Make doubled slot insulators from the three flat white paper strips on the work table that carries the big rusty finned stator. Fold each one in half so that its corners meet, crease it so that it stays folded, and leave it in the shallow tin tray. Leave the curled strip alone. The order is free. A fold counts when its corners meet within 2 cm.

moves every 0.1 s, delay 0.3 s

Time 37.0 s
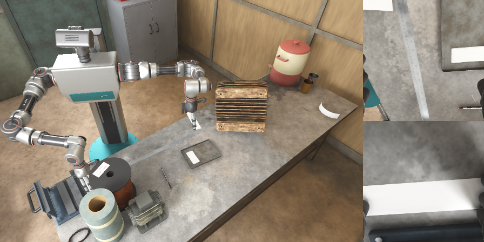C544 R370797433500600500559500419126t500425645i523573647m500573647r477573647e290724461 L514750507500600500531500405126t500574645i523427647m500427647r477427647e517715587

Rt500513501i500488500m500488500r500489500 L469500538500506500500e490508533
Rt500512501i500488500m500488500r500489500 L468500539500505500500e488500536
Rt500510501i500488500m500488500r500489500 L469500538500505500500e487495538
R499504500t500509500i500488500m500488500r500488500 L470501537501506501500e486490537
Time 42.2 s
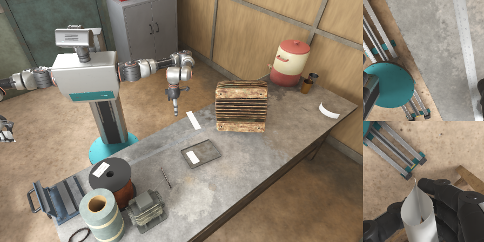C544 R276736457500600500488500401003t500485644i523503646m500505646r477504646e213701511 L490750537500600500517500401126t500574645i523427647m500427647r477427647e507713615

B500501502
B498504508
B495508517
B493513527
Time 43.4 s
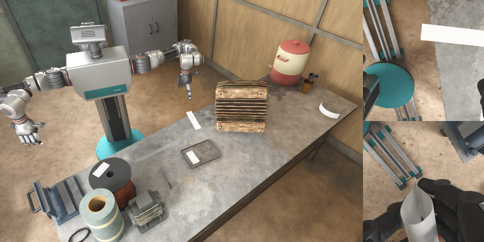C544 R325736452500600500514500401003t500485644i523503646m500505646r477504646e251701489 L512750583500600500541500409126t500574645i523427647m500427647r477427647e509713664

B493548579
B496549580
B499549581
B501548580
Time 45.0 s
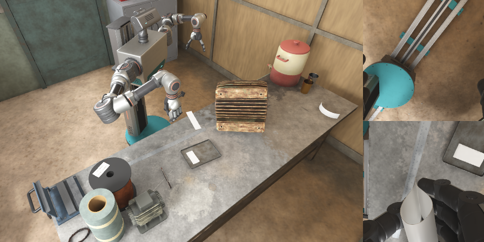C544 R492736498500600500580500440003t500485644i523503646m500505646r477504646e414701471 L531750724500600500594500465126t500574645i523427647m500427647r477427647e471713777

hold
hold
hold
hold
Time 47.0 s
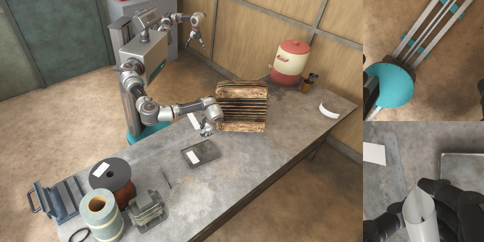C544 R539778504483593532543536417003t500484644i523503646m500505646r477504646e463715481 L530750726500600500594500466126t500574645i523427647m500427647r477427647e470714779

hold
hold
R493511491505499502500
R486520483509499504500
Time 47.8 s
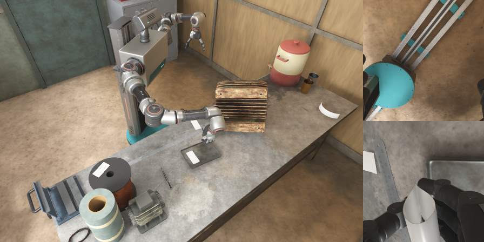C544 R538787499479588542539547421003t500484644i523503646m500505646r477504646e466721483 L530750725500600500594500466126t500574645i523427647m500427647r477427647e470714779

R502508495490500495500
R502506495487500493500
R502505496485500493500
R502505496485500493500e487493493
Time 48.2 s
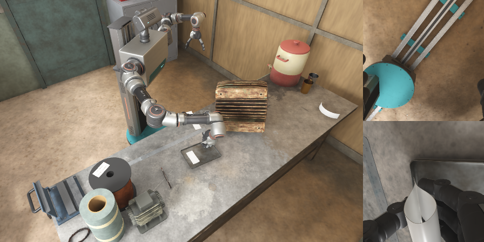C544 R539792497481591537541542419003t500484644i523503646m500505646r477504646e466723484 L530750726500600500594500466126t500574645i523427647m500427647r477427647e470714779

R502503496485500492500
R502502496484500492500
R502502497484500491500
R501503498484500492500
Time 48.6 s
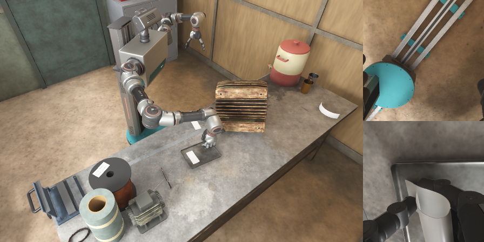C544 R540794495492598516544518412003t500484644i523503646m500505646r477504646e461720481 L530750726500600500594500466126t500574645i523427647m500427647r477427647e470713779

R500502499486500493500
R500502500488500493500
R500502500493500496500
hold
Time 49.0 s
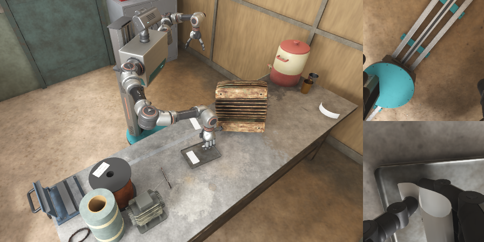C544 R541794493503600492545492411003t500484644i523503646m500505646r477504646e457720479 L530750726500600500594500466126t500574645i523427647m500427647r477427647e470713779

hold
Ri500509500m500510500r500509500
Ri500508499m500508499r500508499
Ri500515503m500516503r500515503
Ri500519505m500519505r500519505
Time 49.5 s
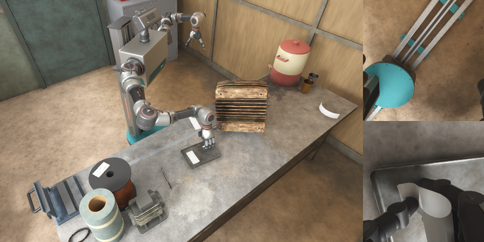C544 R541795493507599486544484412003t500485644i523503646m500505646r477504646e456720478 L530750726500600500594500466126t500574645i523427647m500427647r477427647e470713779

Ri500519504m500519504r500519504
Ri500520503m500520502r500520503
Ri500520502m500520501r500520502
Ri500520500m500520500r500520500
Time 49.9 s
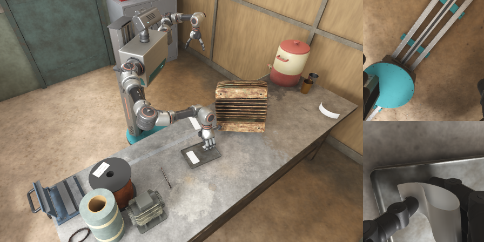C544 R541795493507599486544484412021t500485644i523521649m500524650r477522650e456721478 L530750726500600500594500466126t500574645i523427647m500427647r477427647e470713779

Ri500520499m500520499r500520499
Ri500520498m500520497r500520497
Ri500520496m500519496r500520496
Ri500517496m500515496r500518495
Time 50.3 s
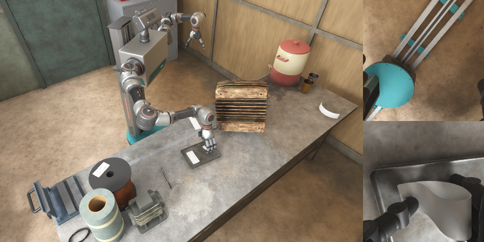C544 R541795493507599486544484412044t500485644i523544651m500547651r477545652e456721478 L530750726500600500594500466126t500574645i523427647m500427647r477427647e470713779

Ri500514497m500511498r500514497
R499502501497500499500i500509498m500508498r500509498
R498502503491500496500i500507498m500507498r500507498
R498503504487500494500t500499501i500505498
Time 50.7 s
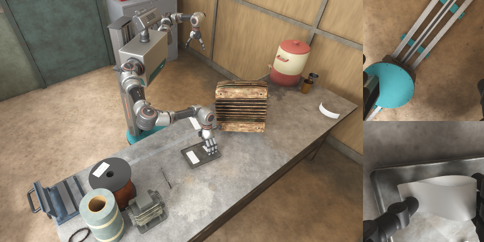C544 R541795493507599486544484412065t500485644i523566648m500568647r477568648e456721478 L530750726500600500594500466126t500574645i523427647m500427647r477427647e470713779

R498503503488500494500
hold
Rm500501500
R500500500500500500500i500501500
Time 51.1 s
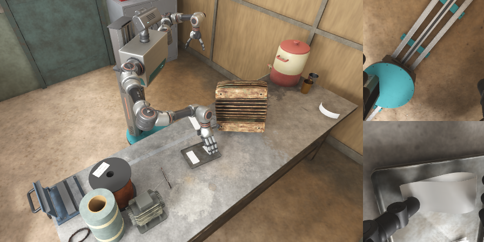C544 R541795494514595473543470415071t500487643i523575646m500576645r477576646e455722478 L530750726500600500594500466126t500574645i523427647m500427647r477427647e470713779

R500500500
hold
hold
hold
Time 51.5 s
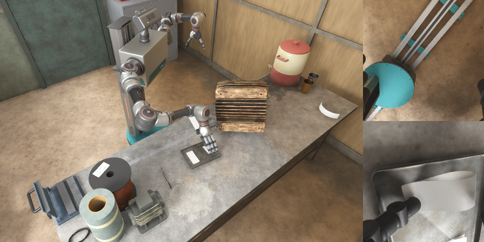C544 R540794494516594470542466416073t500487644i523577645m500577645r477577645e454722478 L530750726500600500594500466126t500574645i523427647m500427647r477427647e470713779

R500502500499500500500
R500503500496500498500
R500504501492500496500
R499503501490500495500
R499503501490500495500
R500503500493501497500
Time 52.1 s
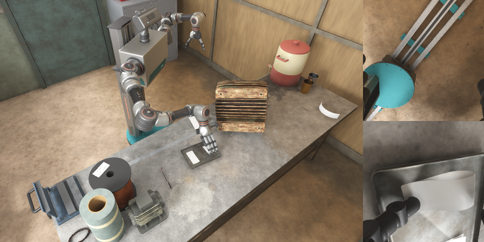C544 R540795494517592466542462418072t500487643i523577645m500577645r477577645e455723478 L530750726500600500594500466126t500574645i523427647m500427647r477427647e470713779

hold
hold
hold
Ri500495501m500497501r500496501
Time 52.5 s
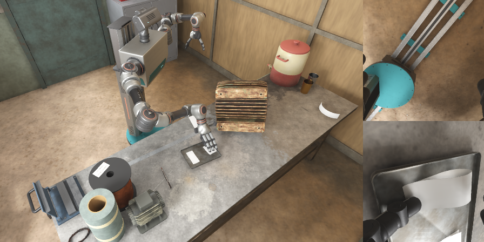C544 R540795495522587455539450422071t500488643i523577645m500577645r477577645e455725479 L530750726500600500594500466126t500574645i523427647m500427647r477427647e470713779

Rm500497501
Ri500495501r500496501
Ri500495500m500497500r500496500
Ri500495500m500497500r500496500
Ri500495500m500497500r500495500
Ri500493500m500495500r500494500
Ri500494500m500495500r500494500
Rm500494500r500494500
Ri500498500m500494500
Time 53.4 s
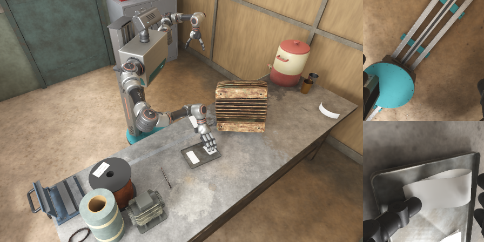C544 R540795495522587455539450422064t500489643i523565646m500570646r477567647e455725479 L530750726500600500594500466126t500574645i523427647m500427647r477427647e470713779

Rm500494500
hold
R500502499501500501500
R500503498507500504500
R500503497513500507500
R501503496516500508500
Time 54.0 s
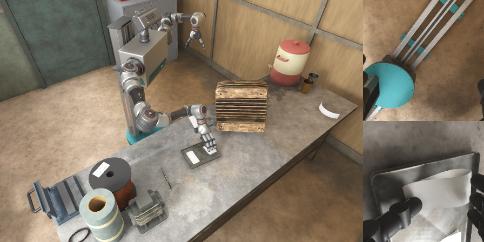C544 R540795495522587455539450422054t500489643i523561646m500561646r477561647e455725479 L530750726500600500594500466126t500574645i523427647m500427647r477427647e470713779

R501503496517500508500
R501503497517500509500
R501503498515500508500
R501503499510500505500e504495501
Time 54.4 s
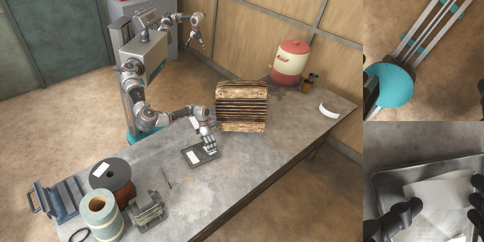C544 R541795494514595472543469415053t500490642i523561646m500561646r477561647e455722478 L530750726500600500594500466126t500574645i523427647m500427647r477427647e470713779

hold
hold
hold
Ri500505500m500505500r500505500
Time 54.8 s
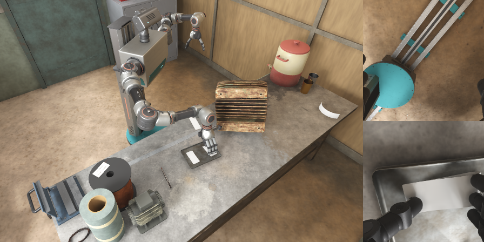C544 R541795494505599490544489411054t500490642i523561646m500561646r477561647e456721479 L530750726500600500594500466126t500574645i523427647m500427647r477427647e470713779

hold
Rr500505500
Ri500505500m500505500r500505500
hold
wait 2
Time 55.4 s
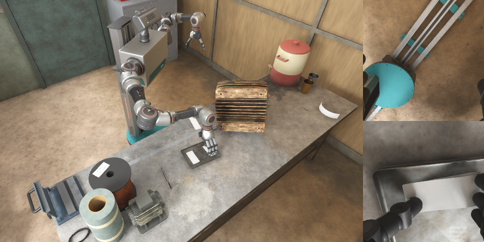C544 R541795494505599490544489411061t500490642i523569646m500568646r477569646e456721479 L530750726500600500594500466126t500574645i523427647m500427647r477427647e470713779

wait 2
R500503499504500502500
R500504499509500504500
R500505498509500505500
R500506498508500505500
R500507499506500503500
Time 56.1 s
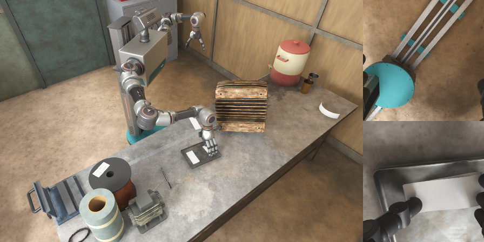C544 R541795494503600494545493411063t500489643i523570646m500569646r477570646e457721479 L530750726500600500594500466126t500574645i523427647m500427647r477427647e470713779

R500508500505500502500r500499500
hold
Rr500497501
Rr500496502
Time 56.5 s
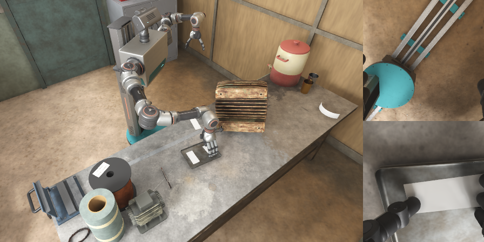C544 R541795494499600503545503411065t500487644i523570646m500570646r477570646e458721480 L530750726500600500594500466126t500574645i523427647m500427647r477427647e470713779

hold
Rr500494503
hold
Rr500493503
R499505499502499502500r500492502
R499499500501499501500r500492501
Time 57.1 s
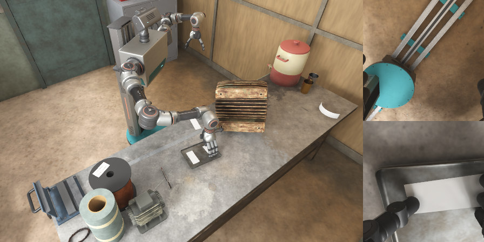C544 R541795494499600502544503410066t500486644i523570646m500570646r477570647e458721480 L530750726500600500594500466126t500574645i523427647m500427647r477427647e470713779

R499482500500500500500r500495500
R499463500499500499500r500499499
R500451501499500499500r500505498
R500451500r500505499e499478498
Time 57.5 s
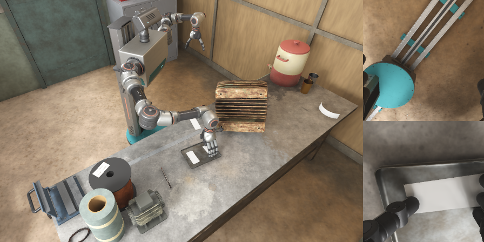C544 R541794494499600501545502411067t500486644i523570646m500570646r477564648e458719479 L530750726500600500594500466126t500574645i523427647m500427647r477427647e470714779

R500472500e500484499 Le500501500
R500493500r500502500
Rr500501500
hold
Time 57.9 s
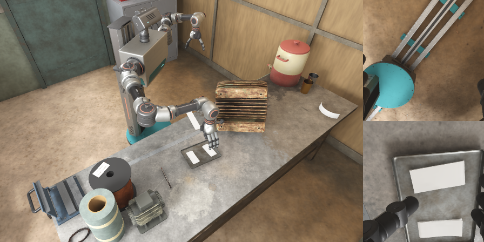C544 R541774494500600500545499411067t500485645i523570646m500569646r477567647e456711478 L530750726500600500594500466126t500574645i523427647m500427647r477427647e470713779

hold
R500500500
L500500500
Rt500496501i500495501m500495501r500495501
R500484500t500466501i500480501m500480501r500480501
